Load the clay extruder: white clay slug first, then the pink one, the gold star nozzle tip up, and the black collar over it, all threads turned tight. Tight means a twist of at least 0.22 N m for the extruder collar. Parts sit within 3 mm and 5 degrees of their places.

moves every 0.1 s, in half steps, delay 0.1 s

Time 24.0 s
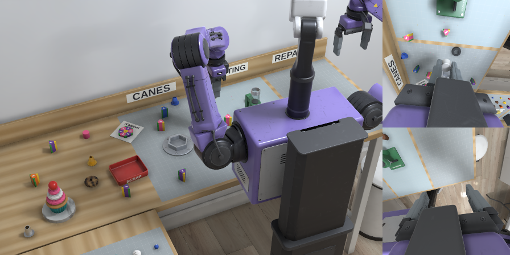C541 R628771664500600500594500533094e688758624 L515803649499600499532500405023e494712575

L627470543
L623470542
L614472538
L597478533e538518539
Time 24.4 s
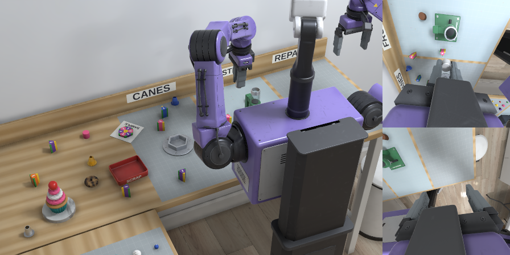C541 R628771664500600500594500533094e688758624 L536797656499600499533500405023e506713583

L568494523e516518535
L542508515e501516529
L519512508
hold
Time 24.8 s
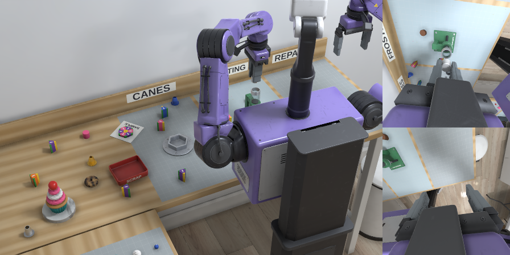C541 R628771664500600500594500533094e688759624 L548797660499600499533500405023e511716589

hold
hold
L498500499
L498504499
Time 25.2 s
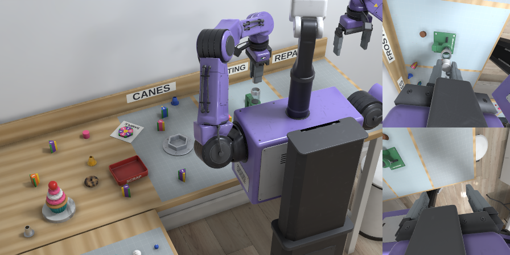C541 R628771664500600500594500533094e688759624 L549797660500600500532500405023e511717590

L502518501
L504536502
L506546502
L502546501
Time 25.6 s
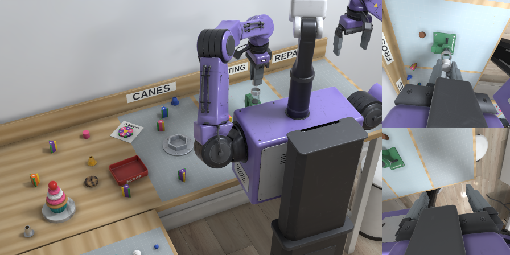C541 R628771664500600500594500533094e688759624 L549801661500600500532500405023e511717591

L501538498
L499530497
L501518498
L500508500
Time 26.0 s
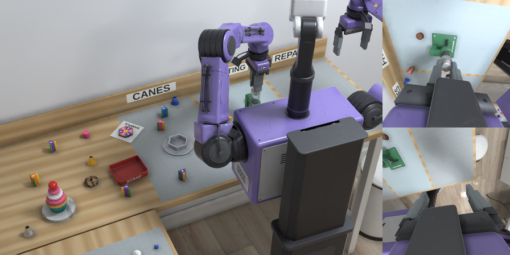C541 R628771664500600500594500533094e688759624 L549807661500600500532500405023e512719593

hold
hold
L500500500501500498510
hold
hold
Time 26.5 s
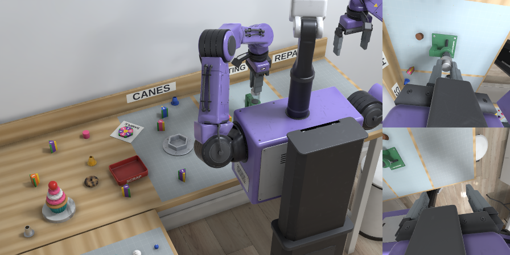C541 R628771664500600500594500533094e688759624 L549808661500600500532500405025e512719594

hold
L498496499
L498478499
L490456498500500500509
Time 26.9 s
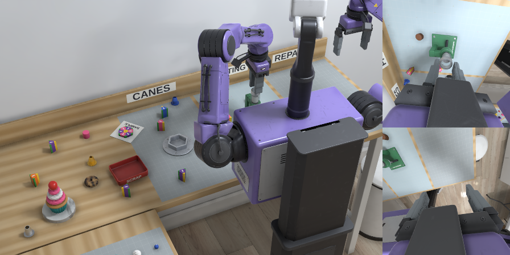C541 R628771664500600500594500533094e688759624 L549808661501600500532500405033e512719593

L465438495
L435436491
L402462486
L381492484
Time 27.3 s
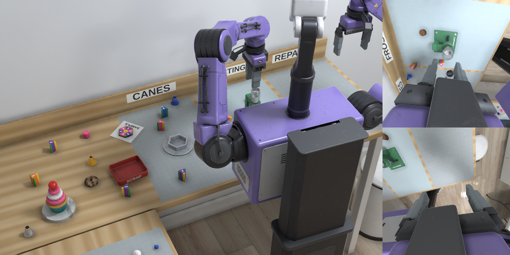C541 R628771664500600500594500533094e688759624 L544799660501600500532500405042e508716589

L369516483
L369522483
L369524483499500502500
L369526481
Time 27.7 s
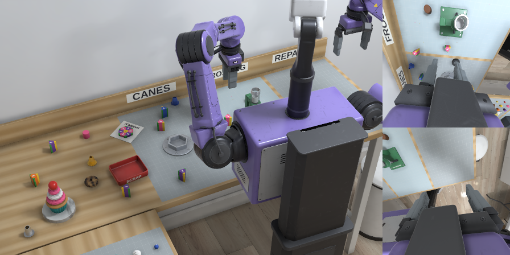C541 R628771664500600500594500533094e688759624 L523799657501600500532500405042e495715583

L369526481
L369526481
L369524483
L369524483
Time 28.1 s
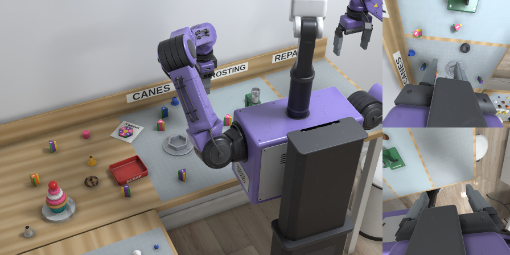C541 R628771664500600500594500533094e688759624 L500804654501600500532500405042e483716578

L369524483
L369526483
L369526483
L369524483e444534479
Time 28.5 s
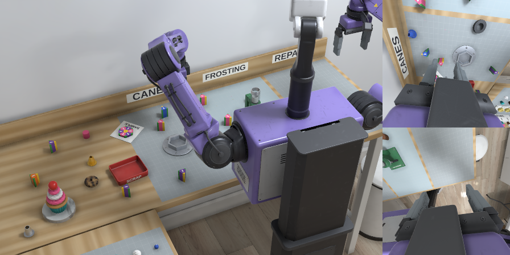C541 R628771664500600500594500533094e688759624 L477808651501600500532500405042e472720574

L370524484e445536482
L371524482e448538483
L369524481e453538487
L369524483e456540491
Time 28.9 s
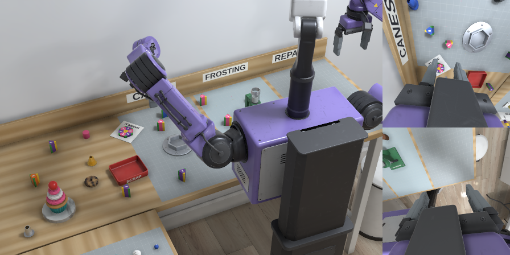C541 R628771664500600500594500533094e688759624 L454813648501600500532500405042e462726571

L369524483e458544496
L370524484
L369524483
L369524483
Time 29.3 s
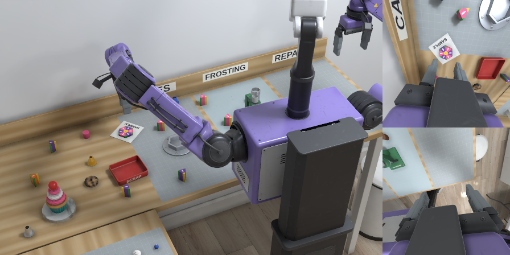C541 R628771664500600500594500533094e688759624 L431817645501600500532499405042e455734569

L370524484
L374526485
L391532488
L413538491
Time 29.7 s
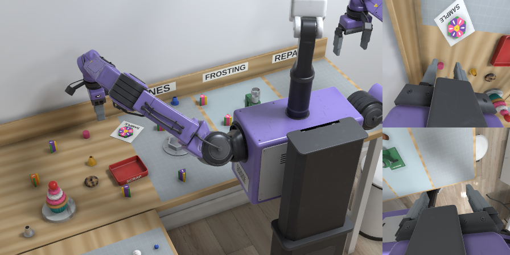C541 R628771664500600500594500533094e688759624 L408822641501600500532499405042e449744573

L446540495
L474536500
L492524503
hold
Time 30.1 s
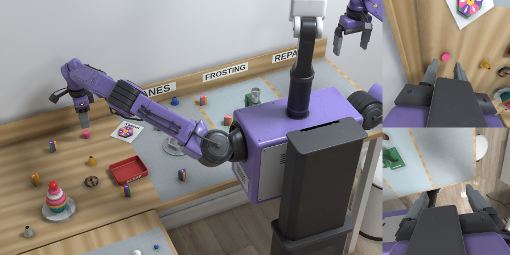C541 R628771664500600500594500533094e688759624 L396829640501600499532499405042e447752577

hold
hold
L500516500
L500534500
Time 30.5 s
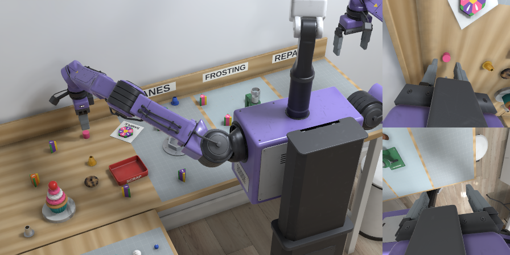C541 R628771664500600500594500533094e688759624 L396830640500600500532500405042e447753577

L499552497
L498554499
L498548499
L500536500
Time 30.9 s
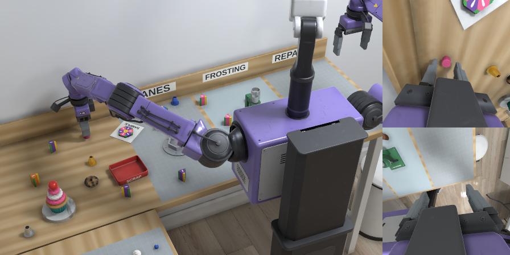C541 R628771664500600500594500533094e688759624 L395838640500600500532500405042e446756579

hold
hold
hold
L500500500500500500479
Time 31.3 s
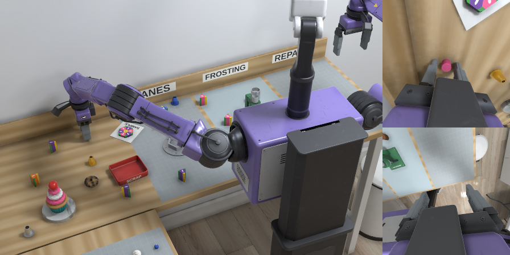C541 R628771664500600500594500533094e688759624 L396842640500600500532500405042e446758580

hold
hold
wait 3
L502478501
L506452500
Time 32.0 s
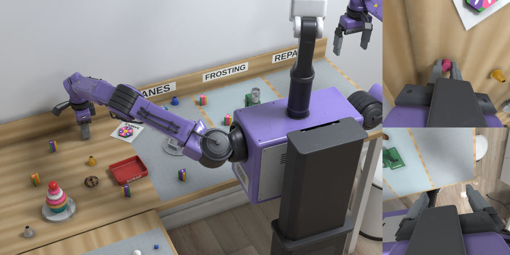C541 R628771664500600500594500533094e688759624 L395842640500600500532500405024e446758580

L523420503
L543404505e510444465
L574410509e516434461
L601426513
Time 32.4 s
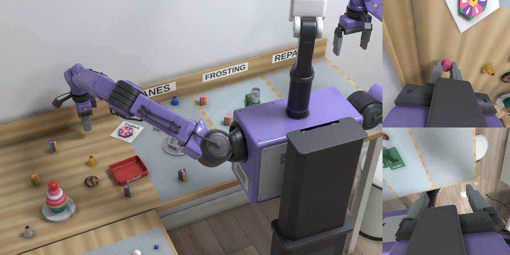C541 R628771664500600500594500533094e688759624 L399831641500600500532500405024e447751576

L620450514
L630464516
L633472518
L633474518
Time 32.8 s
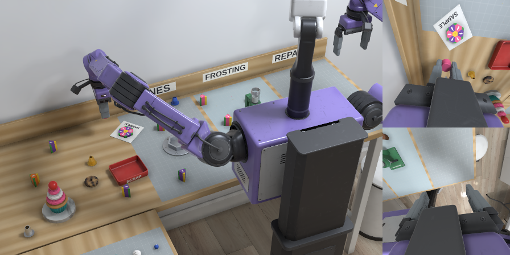C541 R628771664500600500594500533094e688758624 L418820643500600500532500405024e451739570

L633476518
L634476516
L635476518e541460506
L636474516
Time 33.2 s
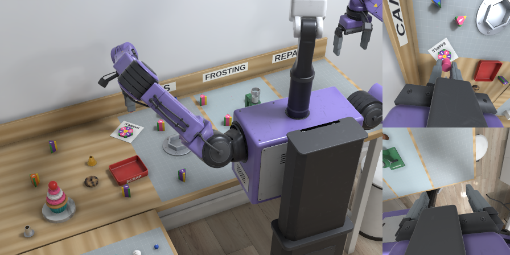C541 R628771664500600500594500533094e688758624 L441816646500600500532500405024e459730570

L635474518
L633474518
L633474518
L633476518
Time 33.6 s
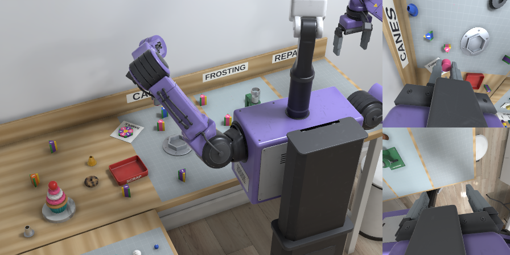C541 R628771664500600500594500533094e688758624 L464811649500600500532500405024e467723572

L633476518
L633476518
L633474518
L633474518
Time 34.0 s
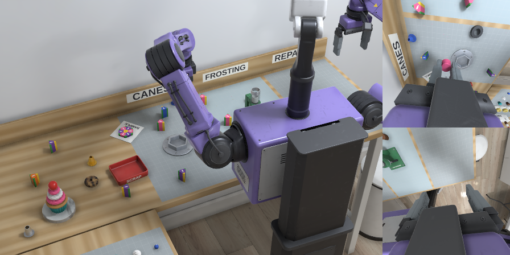C541 R628771664500600500594500533094e688758624 L487807652500600500532500405024e478718576

L633474518
L633474518
L633476518e564496528
L633474518e563500530
